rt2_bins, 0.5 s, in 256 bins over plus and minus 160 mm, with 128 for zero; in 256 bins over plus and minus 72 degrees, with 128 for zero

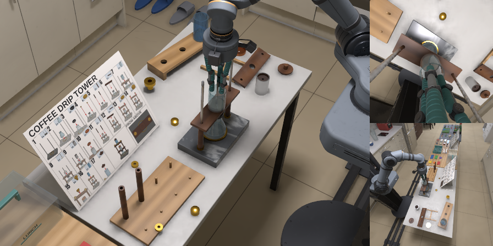R 488 172 239, 0 0 -100, 97 -26 0, 20. Base. Camera -74 1192 1369, 37 -55 -74, -83 -56 0

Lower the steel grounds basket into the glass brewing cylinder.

0 124 122 158 128 128 128 215 128 128 128
